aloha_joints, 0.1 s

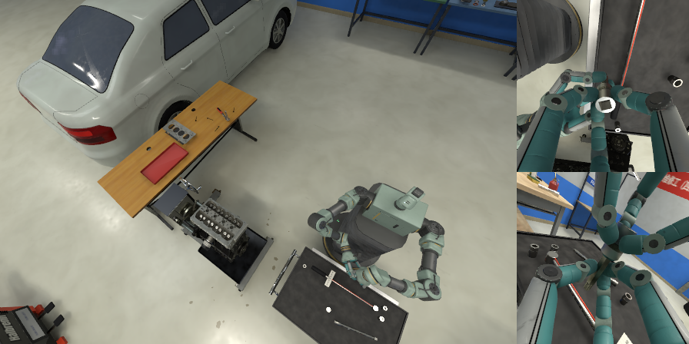R joints 105 27 -147 136 -15 -92 -108, 493 -22 1006, 74 67 0, 67 -74 0, 3, tips 0 -16 145, 4 4 146, -5 4 146. L joints 102 8 -79 82 149 -131 -19, 490 -17 1058, -2 -1 -100, 80 60 -2, 15, tips 0 20 146, 12 -7 145, -5 -12 143. Torso joints 321. Base. Camera 827 -358 2515, -37 -34 -87, -56 83 -9
[1.773, 0.142, -1.375, 1.433, 2.595, -2.284, -0.329, 0.10, 0.000, 0.020, 0.146, 0.012, -0.007, 0.145, -0.005, -0.012, 0.143, 1.840, 0.465, -2.560, 2.372, -0.269, -1.608, -1.884, 0.02, 0.000, -0.016, 0.145, 0.004, 0.004, 0.146, -0.005, 0.004, 0.146, 0.321, 0.000, 0.000, 0.000]

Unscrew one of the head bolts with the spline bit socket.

[1.774, 0.141, -1.374, 1.430, 2.597, -2.283, -0.328, 0.20, 0.000, -0.014, 0.125, -0.023, 0.014, 0.112, 0.020, 0.016, 0.116, 1.838, 0.464, -2.558, 2.372, -0.265, -1.610, -1.885, 0.29, 0.000, 0.014, 0.125, -0.032, -0.019, 0.106, 0.030, -0.018, 0.108, 0.321, 0.000, 0.000, 0.000]
